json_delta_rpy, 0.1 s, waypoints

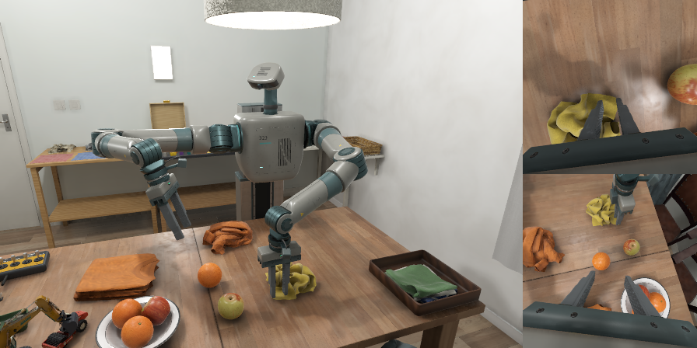R 493 -434 235, 12 32 -94, 94 -34 0, 69. L 603 -153 21, 0 1 -100, 3 -100 -1, 31. Base. Camera 1414 -463 712, -91 28 -32, 29 96 0

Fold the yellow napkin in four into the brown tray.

{"right": {"position": {"x": -0.5, "y": -0.2, "z": 0.7}, "rotation": {"roll": 0.1, "pitch": 0.1, "yaw": 0.3}}, "left": {"position": {"x": 0.1, "y": 0.3, "z": -8.4}, "rotation": {"roll": 0.0, "pitch": -0.1, "yaw": 0.0}, "grip": 0.22}, "base": {"forward": -0.2, "left": 0.0, "turn_left": 0.0}}
